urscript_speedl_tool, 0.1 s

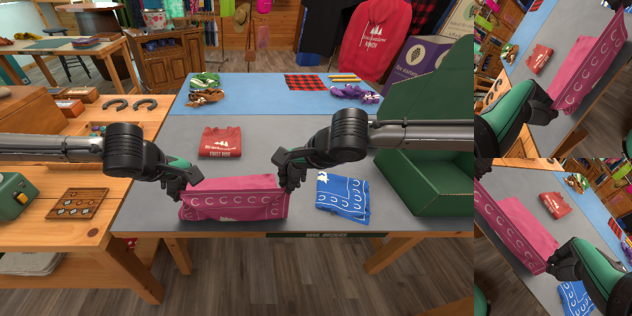R 126 380 312, 4 99 -12, -33 13 94, 0, tips 17 42 125, 23 52 126, 4 46 125, -13 47 122, -28 49 109. L -140 390 295, -12 99 -9, -30 -12 -95, 0, tips 12 -40 124, 17 -49 125, 3 -46 125, -12 -47 122, -28 -49 109. Base. Head 0 35. Camera 511, 0 67 74, 100 0 0

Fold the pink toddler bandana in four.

speedl(in_tool([-0.030, 0.084, 0.016, 0.07, 0.01, 0.04]), a=5) # right
rq_move(255) # right
set_thumb([0.000, 0.000, 0.000]) # right
set_index([0.000, 0.000, 0.000]) # right
set_middle([0.000, 0.000, 0.000]) # right
set_ring([0.000, 0.000, 0.000]) # right
set_little([0.000, 0.000, 0.000]) # right
speedl(in_tool([-0.018, -0.070, 0.024, -0.13, 0.04, -0.07]), a=5) # left
rq_move(255) # left
set_thumb([0.000, 0.000, 0.000]) # left
set_index([0.000, 0.000, 0.000]) # left
set_middle([0.000, 0.000, 0.000]) # left
set_ring([0.000, 0.000, 0.000]) # left
set_little([0.000, 0.000, 0.000]) # left
set_base([0.000, 0.000, 0.00])
set_head([0.00, 0.00])
